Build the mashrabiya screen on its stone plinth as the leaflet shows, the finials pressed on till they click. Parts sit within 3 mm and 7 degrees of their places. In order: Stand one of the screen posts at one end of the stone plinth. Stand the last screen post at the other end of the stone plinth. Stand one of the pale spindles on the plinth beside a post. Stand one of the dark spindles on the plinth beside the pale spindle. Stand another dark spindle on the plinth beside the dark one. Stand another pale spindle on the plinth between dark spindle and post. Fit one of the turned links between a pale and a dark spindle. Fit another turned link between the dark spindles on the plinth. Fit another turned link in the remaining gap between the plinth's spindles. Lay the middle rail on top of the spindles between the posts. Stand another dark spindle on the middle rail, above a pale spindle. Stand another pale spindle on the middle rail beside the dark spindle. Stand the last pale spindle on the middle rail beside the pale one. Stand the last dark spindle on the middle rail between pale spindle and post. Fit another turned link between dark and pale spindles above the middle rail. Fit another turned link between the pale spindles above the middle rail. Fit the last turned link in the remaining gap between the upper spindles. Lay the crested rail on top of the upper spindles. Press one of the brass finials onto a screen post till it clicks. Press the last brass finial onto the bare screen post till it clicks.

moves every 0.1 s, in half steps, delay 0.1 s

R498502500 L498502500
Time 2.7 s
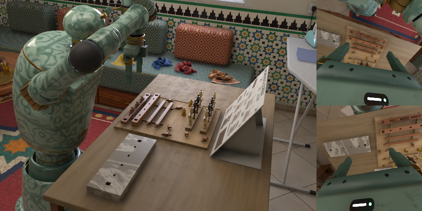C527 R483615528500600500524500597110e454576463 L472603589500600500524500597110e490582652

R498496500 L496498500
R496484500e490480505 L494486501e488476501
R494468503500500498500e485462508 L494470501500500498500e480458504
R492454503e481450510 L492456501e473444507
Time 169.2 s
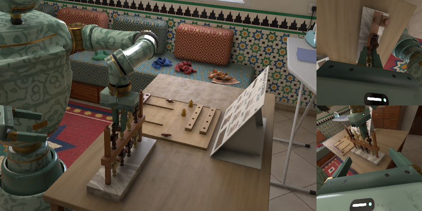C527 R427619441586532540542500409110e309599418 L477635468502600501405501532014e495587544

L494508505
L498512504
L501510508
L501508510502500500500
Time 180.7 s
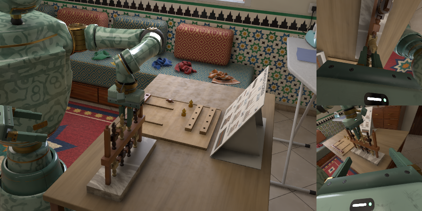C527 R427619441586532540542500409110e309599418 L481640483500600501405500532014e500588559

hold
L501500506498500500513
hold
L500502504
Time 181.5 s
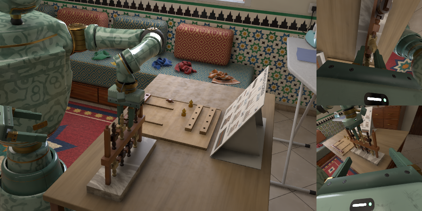C527 R427619441586532540542500409110e309599418 L481639483500600500405500532027e500588559

L502436504498494500500
L507422505498488500500
L509408507496482502500
L511402513494476503500
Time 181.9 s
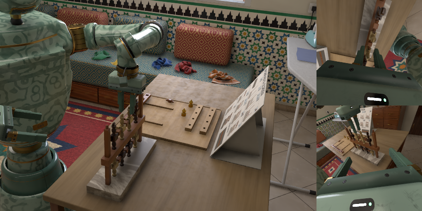C527 R427619441586532540542500409110e309599418 L481625483500600499403500526027e500582560

L518414538494470501500
L526438570494464501500
L532474593494464501500
L536504605496466500500
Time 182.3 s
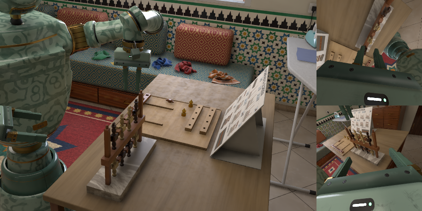C527 R427619441586532540542500409110e309599418 L485608492500600493400500503027e499574569

L534524609498470500500
L532534607500472500500
L532540605500474500500
L532544605500474500500
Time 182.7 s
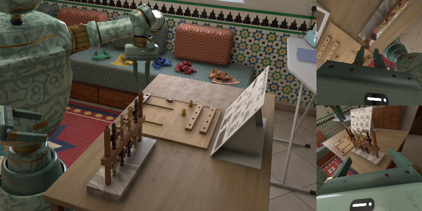C527 R427619441586532540542500409110e309599418 L492613513501600491402500482027e499579591

L534548605500474500500
L534548605500474500500
L533550603500474500500
L531552601502474502500
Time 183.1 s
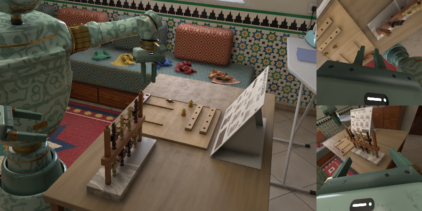C527 R427619441586532540542500409110e309599418 L498621531503600491406500466027e493587613

L533554599502476502500
L533556597502476500500
L532558595502474500500
L530558593502474502500
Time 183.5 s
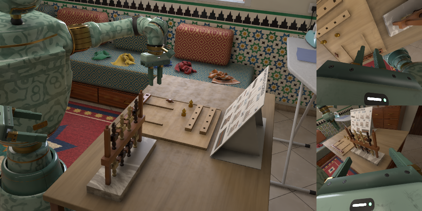C527 R427619441586532540542500409110e309599418 L505633553504600492415499448027e482594630

L532560593502474502500
L532560593504474502500
L530560593504474502500
L530560591502476502500
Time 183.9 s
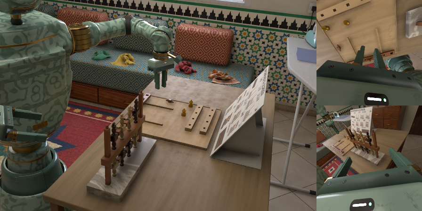C527 R427619441586532540542500409110e309599418 L511645572504600494426499432027e470597640

L530562591502478504500
L528564591504478504500e496508502
L530564591504478504500
L530562591505478506500
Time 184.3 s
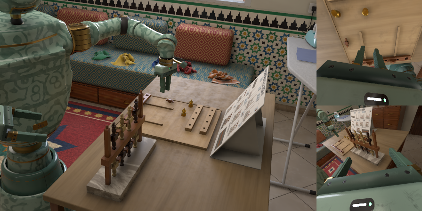C527 R427619441586532540542500409110e309599418 L517656588502600496437498422027e463598645

L528560590505478506500
L527556582502480502500
L523544566500484500500
L517532548500490500500e504506498
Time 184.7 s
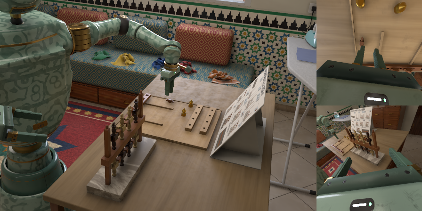C527 R427619441586532540542500409110e309599418 L522668606499600499450499413027e461599646

L511518525500494500500
hold
hold
hold
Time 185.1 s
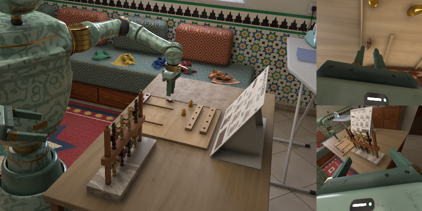C527 R427619441586532540542500409110e309600418 L524672613499600499455499411027e461600646

hold
hold
L504506502
L504506500
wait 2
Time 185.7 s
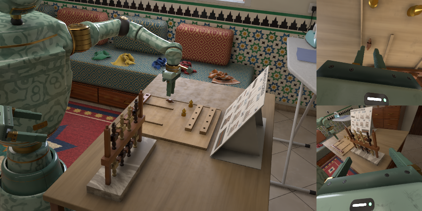C527 R427619441586532539542500409110e309600418 L525672613500600499455499411027e461600646

hold
L502504502500500500494
hold
hold
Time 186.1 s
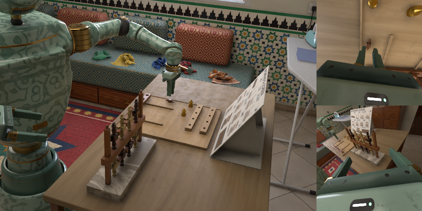C527 R427619441586532540542500409110e309600418 L525672612500600499455499411021e461600646

hold
L502514504
L501528506
L500538504498502500500
L502540504
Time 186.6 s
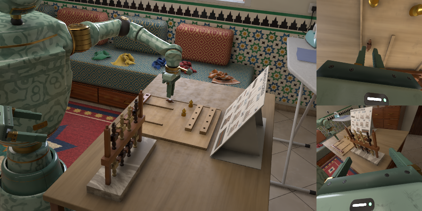C527 R427619441586532540542500409110e309600418 L524674613500600499455499411021e462600645

L502540502
L502536502
L502526502
hold
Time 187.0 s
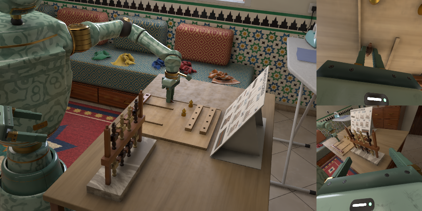C527 R427619441586532539542500409110e309600418 L525682613500600499455499411021e464601644

hold
hold
L500506504500500502479
hold
L502506502
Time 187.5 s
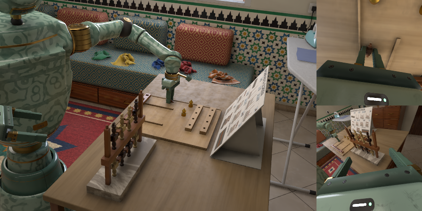C527 R427619441586532539542500409110e309600418 L525682613500600499455499411015e464601644

hold
L504494498
L505474489500502500500
L507458469500506498500
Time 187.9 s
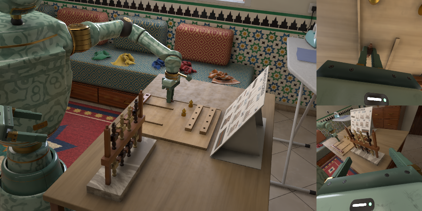C527 R427619441586532539542500409110e309600418 L525682612500600499455499411014e464601644

L512454442498510498500
L515454420498514498500e538494480
L518458406498516500500e551496466
L515460402498518498500
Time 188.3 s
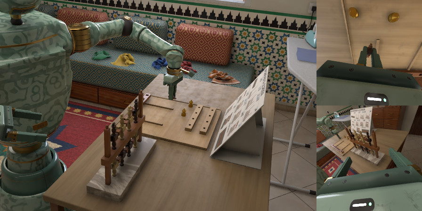C527 R427619441586532539542500409110e309599418 L527670599501600499448500415014e466599643

L513462400498520498500
L511462398498520496500
L509464396496522496500
L507466397494526497500
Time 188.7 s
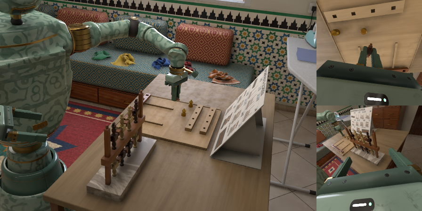C527 R427619441586532539542500409110e309599418 L529661577503600497436500423014e476598636

L503466395494528497500
L499468396494530497500
L497468396494530497500
L492468394494532497500e559472413
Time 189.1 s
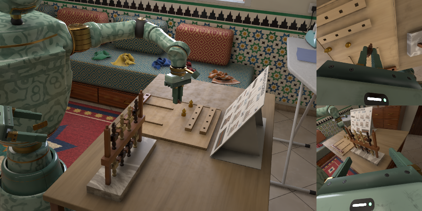C527 R427619441586532539542500409110e309599418 L529654555505600493422500438014e485596626

L489468395494536497500
L487468395494538497500
L481472397494540497500
L475472398494542499500
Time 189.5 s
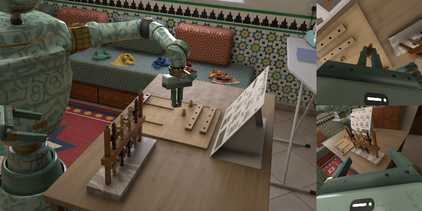C527 R427619441586532539542500409110e309599418 L526646532505599488408500460014e494592613

L467474399494546499500
L455474404496546500500
L444476412496542500500
L435476419498538500500
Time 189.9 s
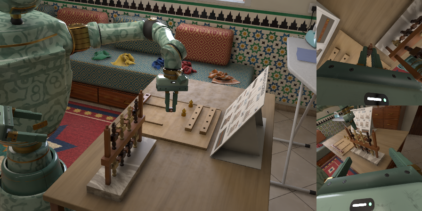C527 R427619441586532539542500409110e309599418 L520641514502599485401500487014e499588598

L426480426500536500500e512470390
L415482439500534500500e507472397
L409488458500534500500e502476411
L417494479498532500500
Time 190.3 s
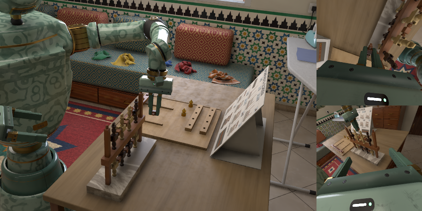C527 R427619441586532540542500409110e309599418 L502636496498599485401501516014e501584585

L434502499498526502500
L459504509500516502500
L483504510
hold
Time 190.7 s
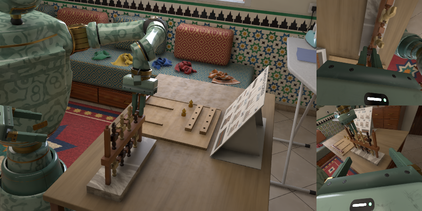C527 R427619441586532540542500409110e309599418 L490636495496599486405501532014e502583581

hold
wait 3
L501500506
L501498508
hold
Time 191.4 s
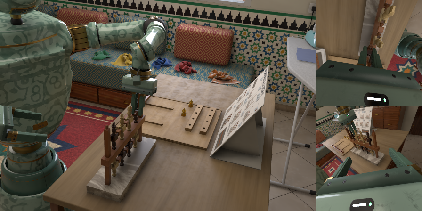C527 R427619441586532540542500409110e309599418 L489636495496599486405500532014e501583581

hold
hold
L489504507498500502500
L479506510
L479506510
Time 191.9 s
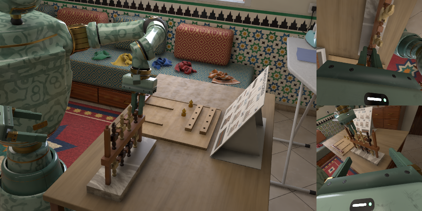C527 R427619441586532540542500409110e309599418 L489635495495599485405500532014e501583582

L489504505
L496508504
L500510504
L501510508
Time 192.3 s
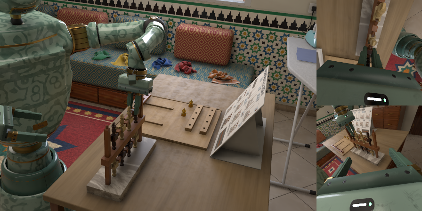C527 R427619441586532540542500409110e309599418 L486636496495599485405500532014e502584582

L503508508
L503510508508500497500
L503514506515500494500
L500514504521500494500
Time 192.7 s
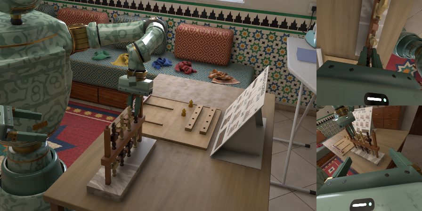C527 R427619441586532539542500409110e309599418 L486638497495599487405500532014e502584582

L500514502519500494500
L500510502511500495500
hold
hold
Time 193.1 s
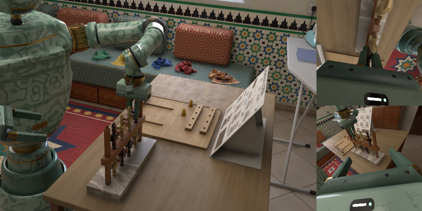C527 R427619441586532539542500409110e309599418 L486640496500600500405500532014e501582574

hold
L501502506500500500526
hold
hold
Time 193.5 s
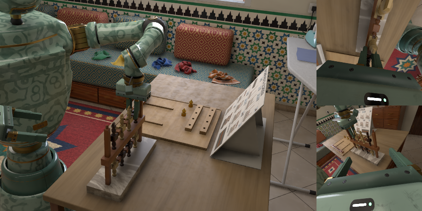C527 R427619441586532540542500409110e309599418 L486640497500600500405500532014e501581574

L502502504
hold
hold
hold
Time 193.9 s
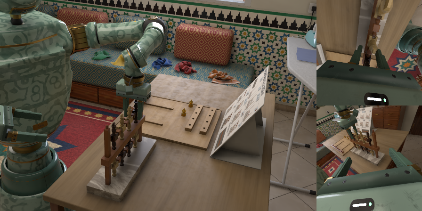C527 R427619441586532540542500409110e309599418 L486640497500600500405500532040e501581574

hold
L500500504
L500482504
L500460504
L502436504498500502500
L503424506494500503500
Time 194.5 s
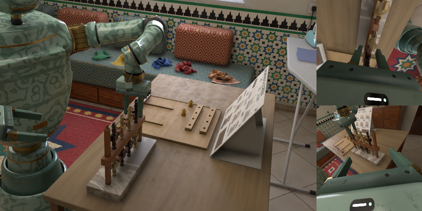C527 R427619441586532540542500409110e309599418 L486636497500600500405500532040e501579574

L508416519490498503500
L514418537488498503500
L521442566488498503500
L530474591490496503500
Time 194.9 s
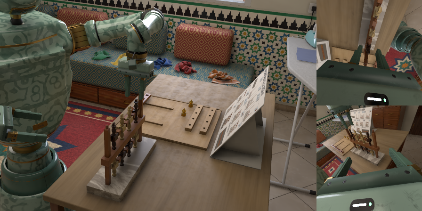C527 R427619441586532540542500409110e309599418 L487619500498600493405500531040e499573582

L534506605494496503500
L530528605
L523548600
L521560596
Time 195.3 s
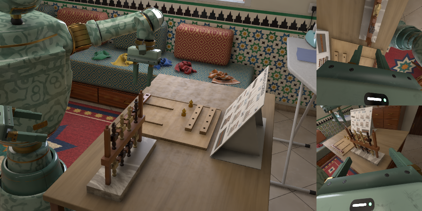C527 R427619441586532540542500409110e309599418 L492618519496599488404500529040e496579603

L516568595504500500500
L512572591
L508574590
L506572590498500500500
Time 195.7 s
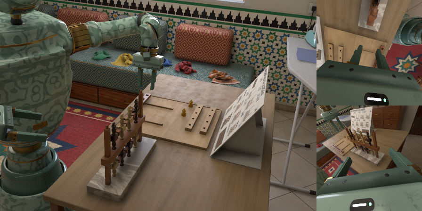C527 R427619441586532540542500409110e309599418 L495629535496599489404500529040e489589621

L502570588496502502500
L498568589494502503500
L491566587492502503500
L485564588492502503500e442532539
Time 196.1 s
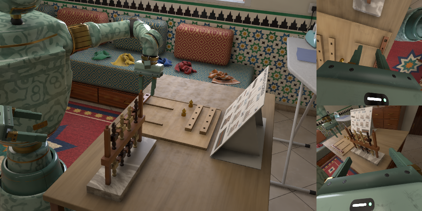C527 R427619441586532540542500409110e309599418 L496646555495599486405500530040e475599637

L479564589494502503500
L476562589496502500500
L467558586500502500500
L466552580e444504520
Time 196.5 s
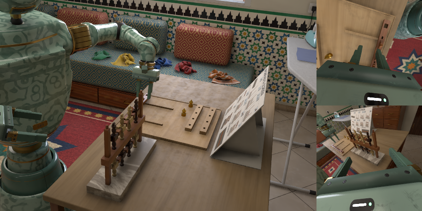C527 R427619441586532540542500409110e309599418 L492659573494598481405500532040e454606648

L471540564504500500500e461502512
L479530547504500500500e484496504
L488516523e506496499
L497508510
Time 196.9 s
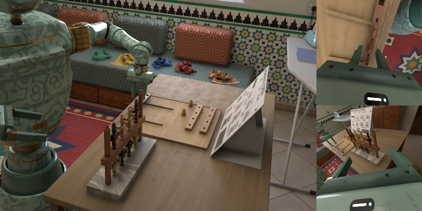C527 R427619441586532540542500409110e309599418 L485667586495598483405500532040e439607653

hold
hold
L500520504
L500538502
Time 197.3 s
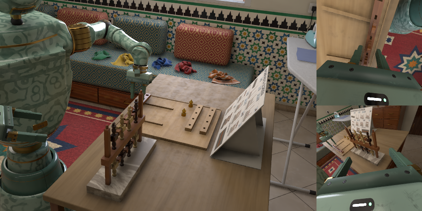C527 R427619441586532540542500409110e309599418 L485668587494598483405500532040e438607653

L500548502
L502546502498502502500e535508492
Re492508505 L502542502e533512490
L500534502
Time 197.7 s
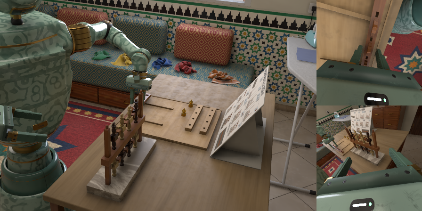C527 R427619441586532539542500409110e309600418 L485676587494598484405499532040e440608652

L500520504
hold
L502502502
hold
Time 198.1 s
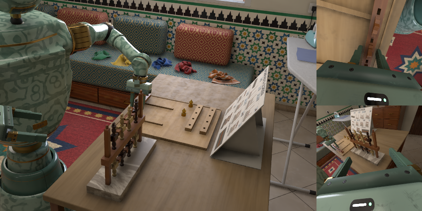C527 R427619441586532539542500409110e309600418 L485681587494598483406499533040e441610652

hold
hold
L502504502500500500500
hold
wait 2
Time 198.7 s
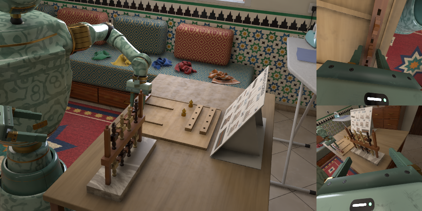C527 R427619441586532540542500409110e309600418 L485681586494598484405499533040e441610652

L500502502500500500460
hold
hold
hold
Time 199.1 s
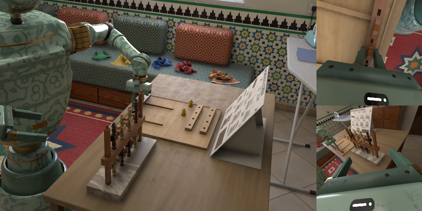C527 R427619441586532539542500409110e309600418 L485681586494598484405500533025e441610652

L504490502
L506468497
L509442487e536490494
L515424472498502500500e553490488
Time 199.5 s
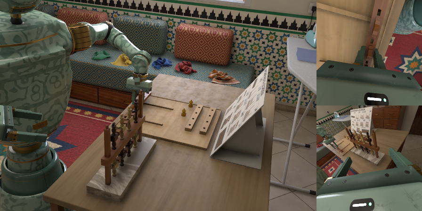C527 R427619441586532539542500409110e309600418 L485677586494598484405500532025e441609652

L522414459e574490480
L525410451496502502500
L526408447
L526408445
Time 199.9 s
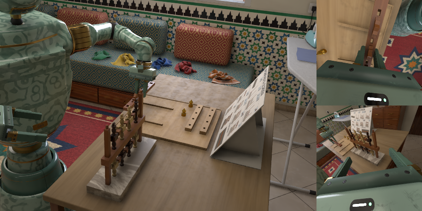C527 R427619441586532539542500409110e309600418 L489657576494598482406500533025e448607651

L524410439496502502500
L519414434
L512418426496502500500
L505424421496502500500
